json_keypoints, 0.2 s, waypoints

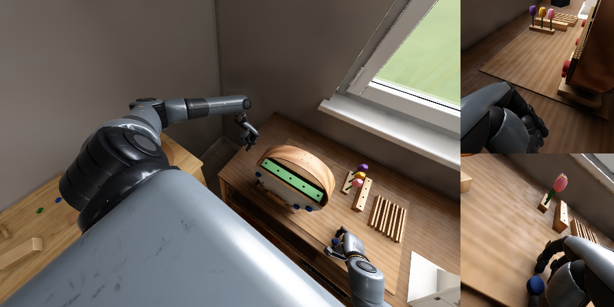R 403 -271 7, 4 2 -100, 100 -8 4, 19, tips 17 22 107, 26 71 109, 6 44 74, -13 40 66. L 490 256 104, -54 -18 -82, -66 70 28, 0, tips 24 -44 81, 24 -48 124, 6 -44 75, -13 -40 67. Base. Head 40 58. Camera 103 45 735, 41 34 -84, 64 -77 0
{"right": {"points": [397.9, -272.9, 127.2, 383.7, -269.5, 6.5, 422.8, -272.5, 8.2], "thumb": [17.0, 21.5, 107.1], "index": [26.1, 70.6, 109.2], "middle": [5.6, 44.0, 74.4], "ring": [-13.1, 40.0, 66.2]}, "left": {"points": [555.6, 278.0, 202.5, 483.7, 263.1, 107.1, 496.9, 249.2, 101.4], "thumb": [23.7, -44.3, 80.6], "index": [23.5, -47.6, 124.0], "middle": [5.6, -43.6, 75.2], "ring": [-13.1, -40.0, 67.0]}, "base": [0.0, 0.0, 0.000], "head": [0.691, 1.005]}

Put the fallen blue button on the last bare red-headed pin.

{"right": {"points": [397.7, -273.1, 125.0, 386.8, -270.1, 4.4, 419.7, -272.6, 5.8], "thumb": [17.0, 25.5, 108.1], "index": [25.1, 65.4, 109.2], "middle": [5.6, 43.7, 74.0], "ring": [-13.1, 40.0, 66.3]}, "left": {"points": [556.2, 277.8, 202.3, 484.2, 263.0, 106.9, 497.3, 249.0, 101.3], "thumb": [24.5, -43.8, 80.3], "index": [23.4, -46.8, 124.0], "middle": [5.6, -43.3, 75.5], "ring": [-13.0, -40.0, 66.9]}}
